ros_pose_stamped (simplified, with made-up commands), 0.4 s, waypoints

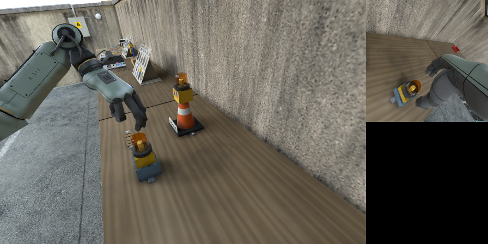R 612 238 229, 0 0 -100, 69 -72 0, 80, tips 20 6 149, 31 106 150, 9 106 150, -13 49 79. Base. Camera 699 -263 503, 14 83 -53, 97 -22 -9
pose: {position: {x: 0.6125, y: 0.2384, z: 0.2286}, orientation: {x: 0.928, y: 0.373, z: -0.001, w: 0.001}}
gripper: {position: 0.0801}
thumb: {thumb_x: 0.0199, thumb_y: 0.0065, thumb_z: 0.1490}
index: {index_x: 0.0307, index_y: 0.1056, index_z: 0.1498}
middle: {middle_x: 0.0085, middle_y: 0.1057, middle_z: 0.1500}
ring: {ring_x: -0.0134, ring_y: 0.0486, ring_z: 0.0794}
base: {forward: 0.0000, left: 0.0000, turn_left: 0.000}

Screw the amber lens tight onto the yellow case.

finished: true
